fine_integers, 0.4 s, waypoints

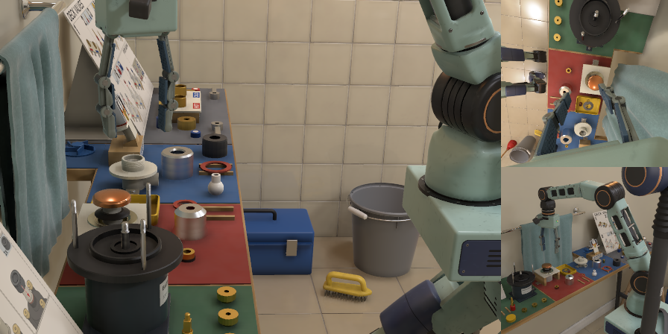R 544 98 207, 0 0 -100, 92 39 1, 66. Base. Camera 466 1103 521, -7 -93 -36, -100 7 3
54352,9849,20712,17291,26209,94,6634,0,0,0

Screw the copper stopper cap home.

53337,9862,20852,16165,26974,30,6635,2,0,0
